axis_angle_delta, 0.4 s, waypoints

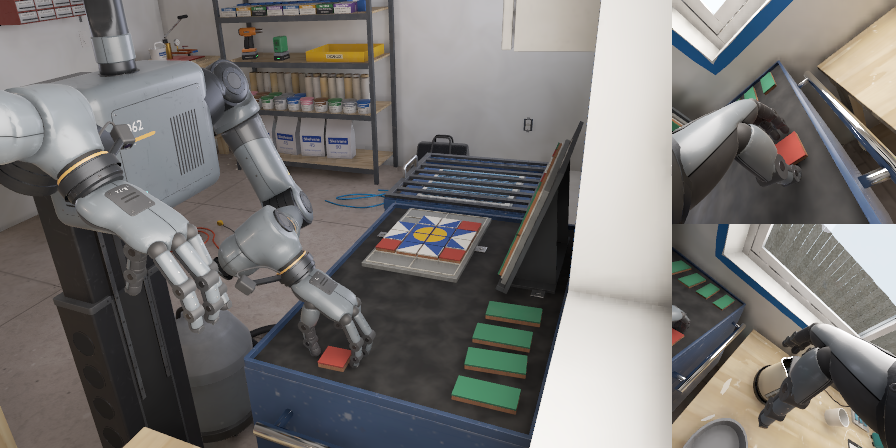R 418 -332 272, 0 0 -100, 100 0 0, 96, tips 17 -13 122, 29 106 123, 6 107 125, -18 107 121. L 467 -70 19, 2 1 -100, -100 -8 -2, 54, tips 17 -11 123, 27 -82 125, 6 -82 124, -13 -40 66. Base. Camera 844 -728 597, -43 80 -42, 89 45 -7

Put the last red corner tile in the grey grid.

right position: 0.0 0.0 0.0; thumb: 0.0 0.0 0.0
left position: 0.0 0.0 -0.2; gripper: 4.3; thumb: -0.1 -0.8 0.0; index: 0.0 0.8 0.0; middle: 0.0 0.8 0.0; ring: 0.0 0.0 0.0
base: 0.0 0.0 0.0
